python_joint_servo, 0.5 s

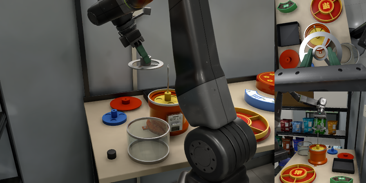R joints 31 27 79 -25 87 -60, 366 -361 1100, -40 -26 -88, -55 83 0, 39. Torso joints 437. Camera 35 536 1364, 35 -86 -38, -93 -37 -3
arm.servo_j([0.536, 0.478, 1.382, -0.441, 1.518, -1.048])
arm.gripper.move(0.039)
torso.move(0.437)

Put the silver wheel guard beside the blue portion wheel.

arm.servo_j([0.394, 0.621, 1.470, -0.410, 1.359, -0.833])
arm.gripper.move(0.000)
